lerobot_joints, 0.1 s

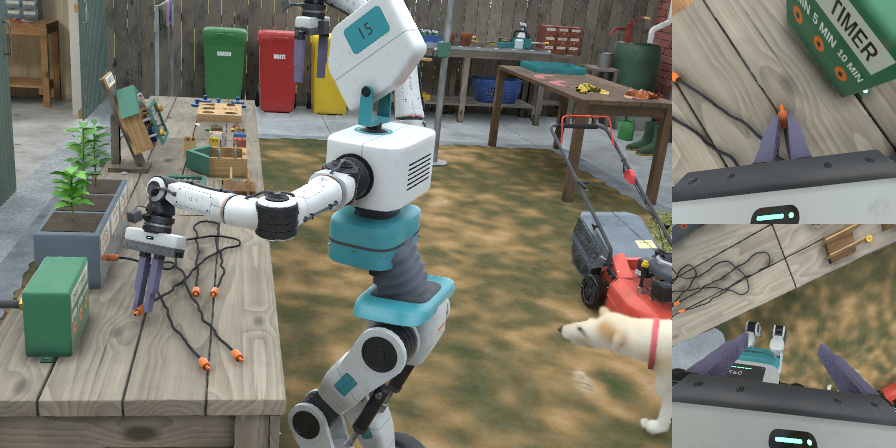R joints 169 13 -135 64 -19 115 -145, 342 -148 469, 0 0 -100, 0 -100 0, 128. L joints 98 95 -98 103 70 -94 104, 332 616 36, -4 34 -94, 99 11 0, 14. Torso joints 301. Base. Camera -698 1881 775, 39 -86 -31, -90 -43 6
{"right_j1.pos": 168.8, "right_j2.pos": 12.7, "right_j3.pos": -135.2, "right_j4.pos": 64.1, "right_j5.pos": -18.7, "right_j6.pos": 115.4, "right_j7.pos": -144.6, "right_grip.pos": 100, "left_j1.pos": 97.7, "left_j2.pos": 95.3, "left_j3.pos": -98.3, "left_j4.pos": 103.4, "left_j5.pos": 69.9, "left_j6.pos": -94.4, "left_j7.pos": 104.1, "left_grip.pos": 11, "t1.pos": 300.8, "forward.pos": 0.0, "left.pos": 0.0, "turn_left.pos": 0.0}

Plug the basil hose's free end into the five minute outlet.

{"right_j1.pos": 168.8, "right_j2.pos": 12.7, "right_j3.pos": -135.2, "right_j4.pos": 64.2, "right_j5.pos": -18.7, "right_j6.pos": 115.4, "right_j7.pos": -144.6, "right_grip.pos": 100, "left_j1.pos": 99.0, "left_j2.pos": 99.1, "left_j3.pos": -94.7, "left_j4.pos": 105.1, "left_j5.pos": 69.8, "left_j6.pos": -94.4, "left_j7.pos": 89.8, "left_grip.pos": 0, "t1.pos": 300.9, "forward.pos": 0.0, "left.pos": 0.0, "turn_left.pos": 0.0}
